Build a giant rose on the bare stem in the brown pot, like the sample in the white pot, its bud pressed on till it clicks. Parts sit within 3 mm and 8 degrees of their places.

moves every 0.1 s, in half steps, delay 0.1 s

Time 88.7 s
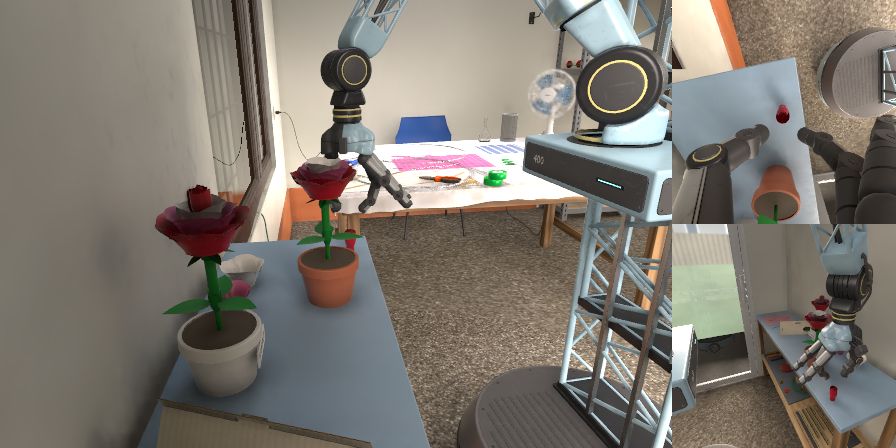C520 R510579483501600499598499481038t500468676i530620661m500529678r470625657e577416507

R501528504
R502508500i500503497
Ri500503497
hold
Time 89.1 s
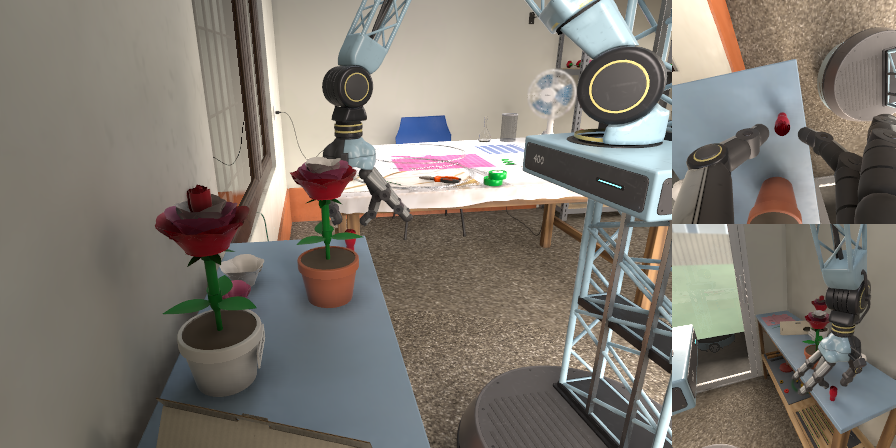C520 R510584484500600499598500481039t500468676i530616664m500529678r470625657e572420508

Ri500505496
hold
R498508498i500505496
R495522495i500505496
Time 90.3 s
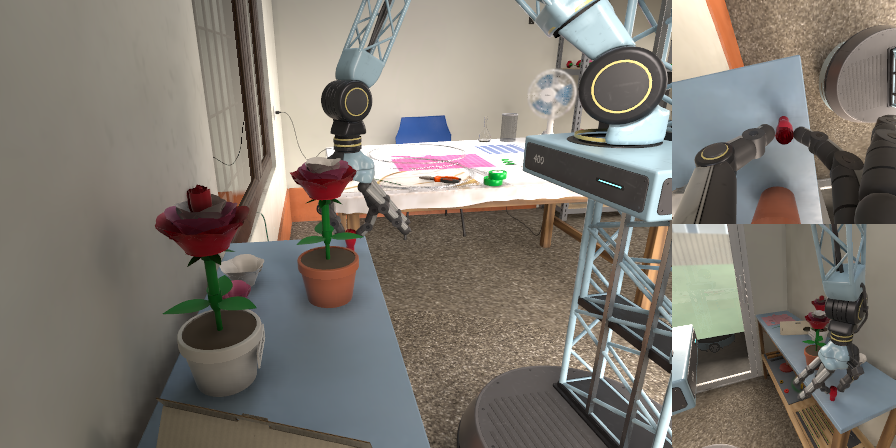C520 R509591483500600500598500481024t500475676i530620661m500523678r470624658e566424508

Ri500497502r500493506
R500488500i500499500m500493498r500492506
R500466498i500502499r500494504
R500438490
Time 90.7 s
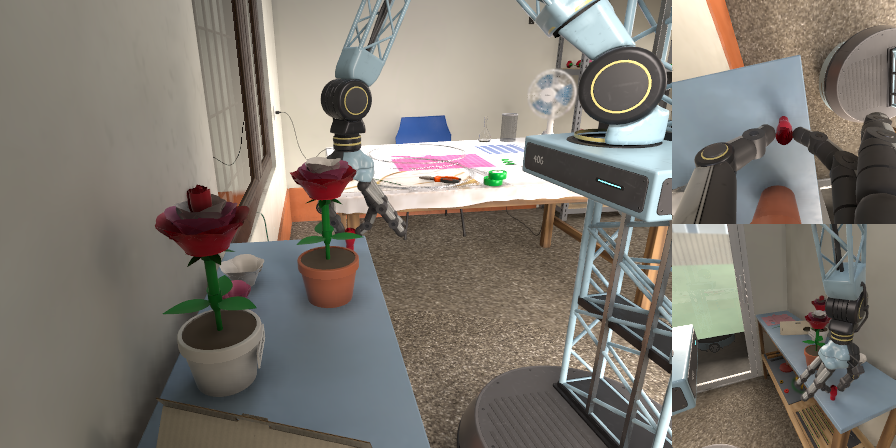C520 R509588483500600500598500481022t500476676i530610669m500522678r470613666e568422508

R495416476i500504497r500496503
R493404465r500494504
R491402455
R491404451i500502498r500498501
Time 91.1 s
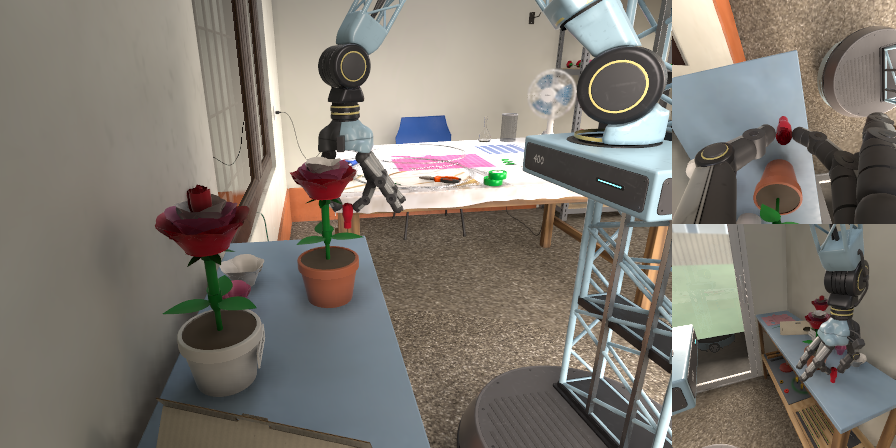C520 R508569476500600500598500481021t500477675i530611668m500521678r470608670e580413503

R488406449r500499500
R488406449r500499501
R488404449
R488404449
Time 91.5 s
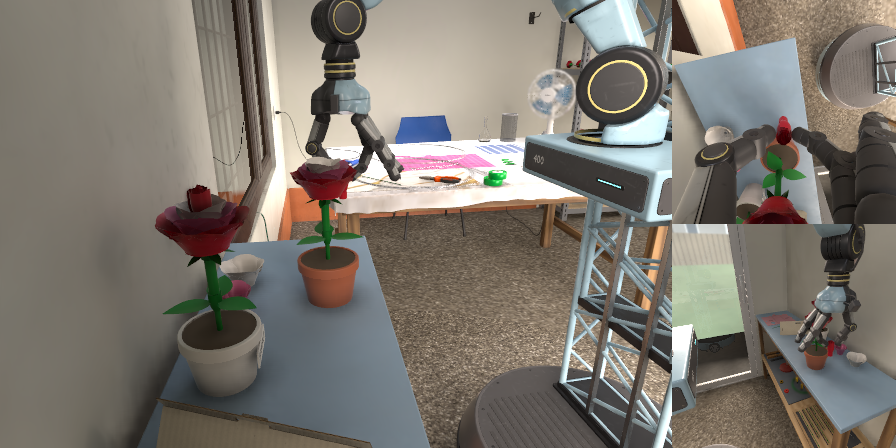C520 R506552467500600500598500481021t500477675i530608670m500521678r470607670e587407498

R488408447r500500499
R487412441r500502499
R486414436r500501499
R484422428r500499501
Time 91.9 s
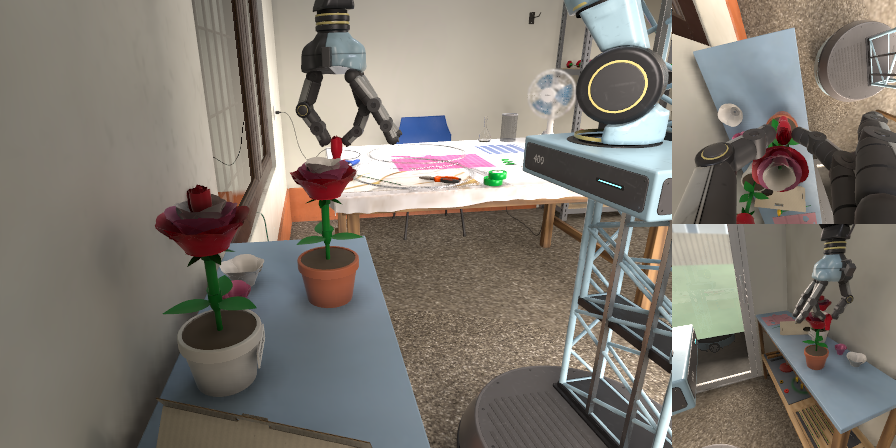C520 R503533456500600500598500481020t500477675i530608670m500520678r470608670e595403491

R483432420r500500499
R481454412r500499500
R481482410
R484512428
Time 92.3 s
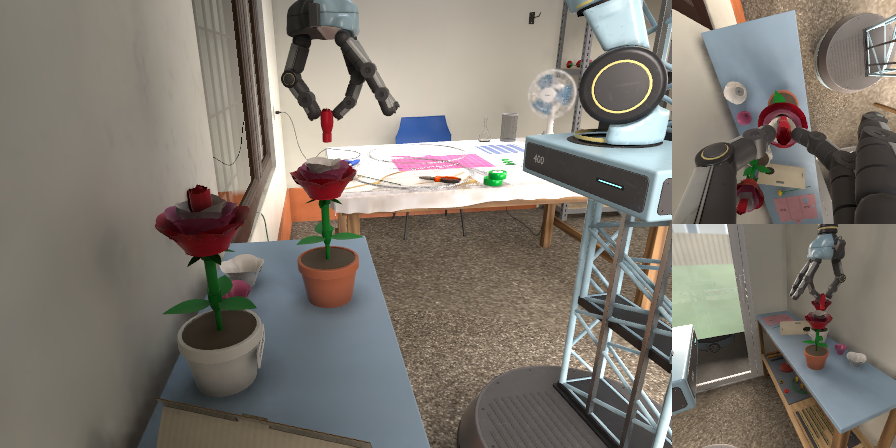C520 R500520438500600500598500481020t500477675i530608670m500520678r470606670e595402485

R490534461
R497534486
R500518498
hold
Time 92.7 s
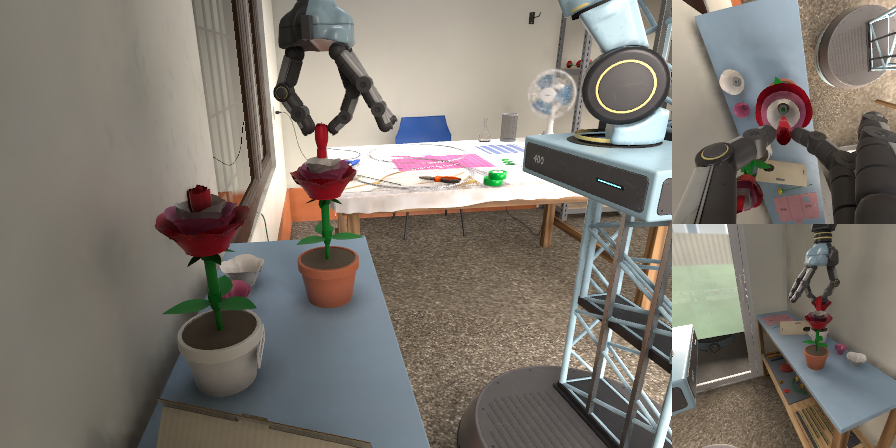C520 R498526431501600500598499481020t500477675i530608670m500520678r470606670e587405484

hold
R501504506
R502508510
R502510510
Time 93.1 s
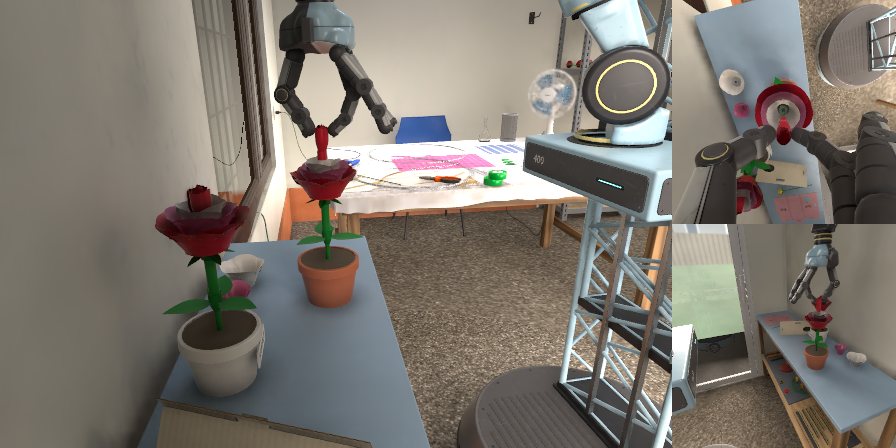C520 R498526431500600500598500481020t500477675i530608670m500520678r470606670e587405484

R502512508
R501516504
R500518502
R500518500
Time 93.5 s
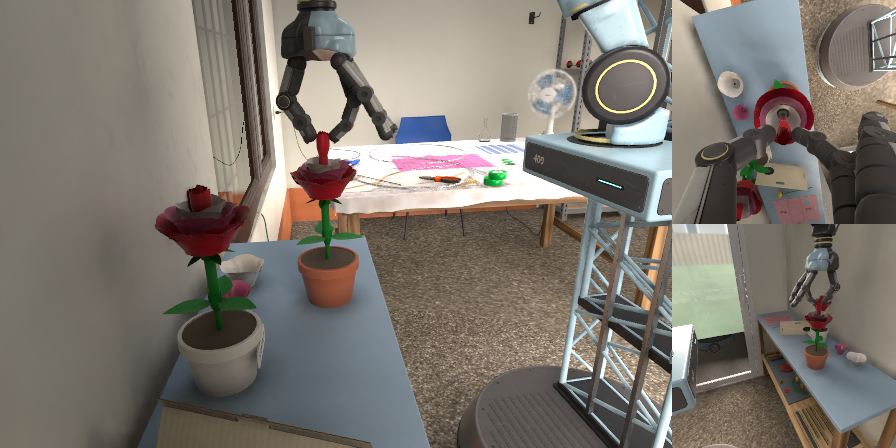C520 R498530433500600500598500481020t500477675i530608670m500520678r470606670e586405485

R500520500t500502499i500505497m500497499
R500520500t500501500i500502499m500499500
R500518500t500499500i500499500m500501500
R500512500i500498501
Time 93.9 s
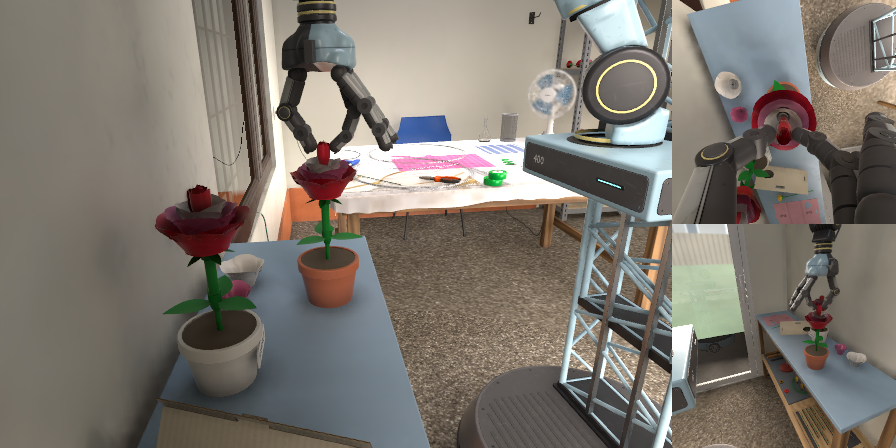C520 R498533433500600500598499481021t500477675i530610669m500521678r470606670e584406485

R500506500t500499500i500498501m500501500
Rt500498500i500497502m500501500
R500500500t500496500m500503500
Rt500494500i500504498m500506500r500506496
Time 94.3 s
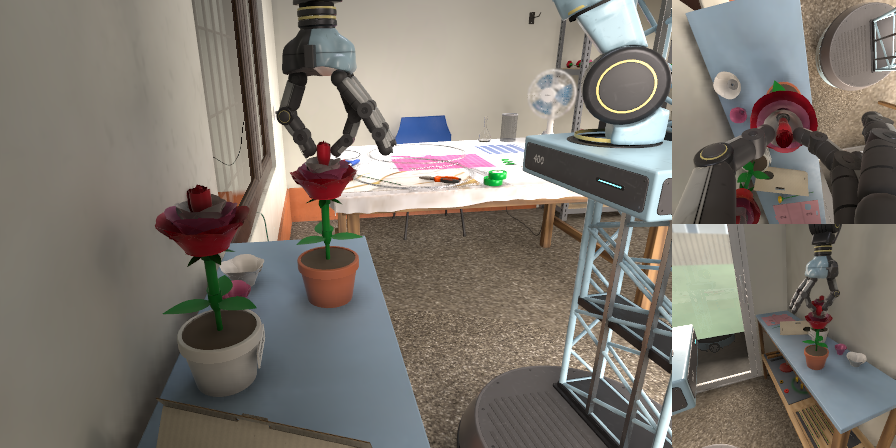C520 R498535433500600500598500481025t500474676i530606671m500523678r470606670e583407485

Ri500513491r500512492
Ri500513491r500513491
Ri500512490r500511492
R500492500i500506495m500501500r500508494
